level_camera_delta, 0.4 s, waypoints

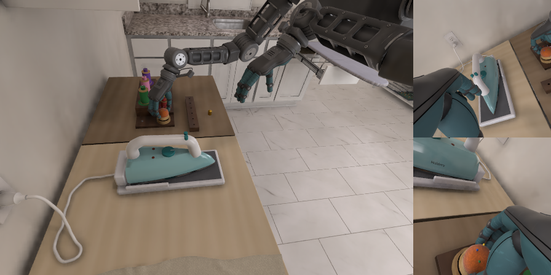R -154 512 700, 1 100 1, -65 1 -76, 41, tips 15 16 124, 24 72 126, 6 72 125, -11 43 55. L 165 313 554, 0 100 0, 91 0 41, 96, tips 15 12 123, 21 -106 124, 4 -106 125, -13 -107 122. Base. Camera 567, 4 68 73, 100 -6 0

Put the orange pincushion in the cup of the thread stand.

R500507499500500500485t501516498i499491498m500493498r500500500 B500500500
